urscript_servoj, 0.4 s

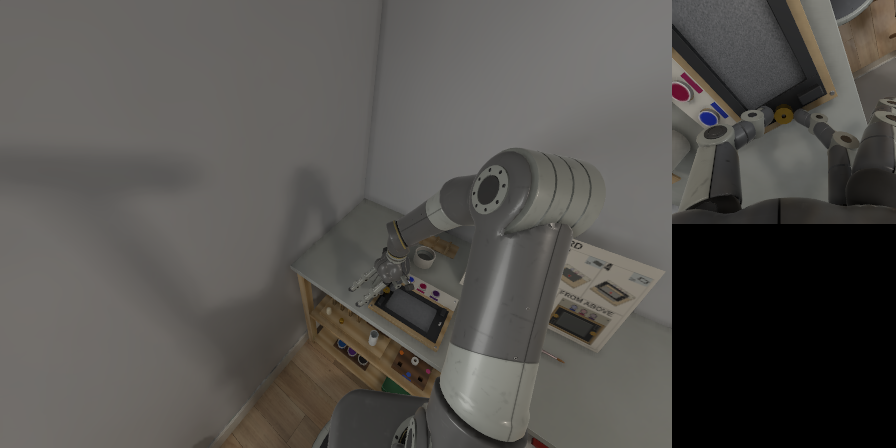R joints 13 30 20 119 -26 39 -107, 518 40 50, -1 1 -100, -42 91 2, 27, tips 0 -27 176, 30 121 160, 0 24 178, -30 123 158. Torso joints 733. Base. Camera 22 167 808, 73 9 -68, 12 -99 0
servoj([0.2217, 0.5257, 0.3453, 2.0824, -0.4571, 0.6831, -1.8682])
rq_move(210)
set_thumb([0.000, -0.027, 0.176])
set_index([0.030, 0.121, 0.160])
set_middle([0.000, 0.024, 0.178])
set_ring([-0.030, 0.123, 0.158])
set_torso([0.733])
set_base([0.000, 0.000, 0.0000])

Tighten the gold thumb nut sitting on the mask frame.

servoj([0.1174, 0.5069, 0.2206, 2.0899, -0.3315, 0.6525, -1.4128])
rq_move(242)
set_thumb([0.000, -0.022, 0.176])
set_index([0.030, 0.125, 0.157])
set_middle([0.000, 0.019, 0.178])
set_ring([-0.030, 0.124, 0.158])
set_base([0.000, 0.000, -0.0003])
